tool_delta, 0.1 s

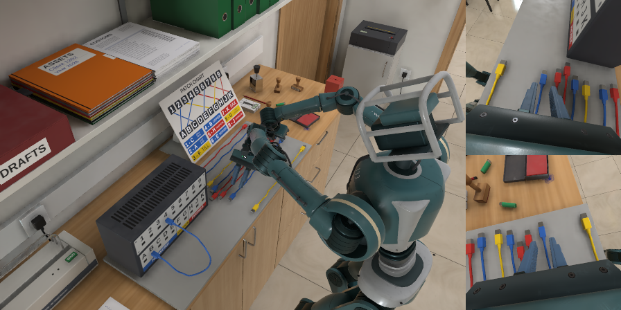R 195 1089 1348, 29 85 44, 84 -1 -54, 25. L 14 1089 1071, -35 76 -54, -84 1 55, 25. Base. Camera 1150, 0 66 75, 100 0 0

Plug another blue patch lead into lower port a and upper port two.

R504500507 L502500508 B500500500
